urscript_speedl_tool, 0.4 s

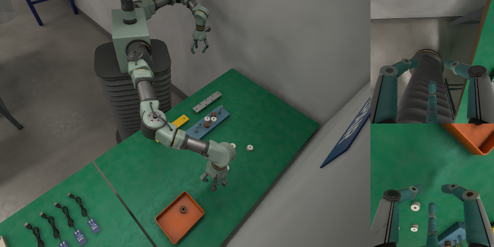R 169 905 346, 0 100 -1, -73 0 69, 45, tips 0 -30 147, 26 15 146, -26 15 147. L 125 838 1234, 0 100 0, 95 0 -31, 61, tips 0 38 146, 33 -19 146, -33 -19 147. Base. Camera 1787, 4 81 59, 100 -4 0

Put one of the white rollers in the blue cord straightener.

speedl(in_tool([-0.197, -0.009, 0.031, 0.01, 0.01, 0.13]), a=5) # right
rq_move(175) # right
set_thumb([0.000, 0.000, 0.000]) # right
set_index([0.000, 0.000, 0.000]) # right
set_middle([0.000, 0.000, 0.000]) # right
speedl(in_tool([0.000, 0.000, 0.000, 0.00, 0.00, 0.00]), a=5) # left
rq_move(145) # left
set_thumb([0.000, 0.000, 0.000]) # left
set_index([0.000, 0.000, 0.000]) # left
set_middle([0.000, 0.000, 0.000]) # left
set_base([0.000, 0.000, 0.000])
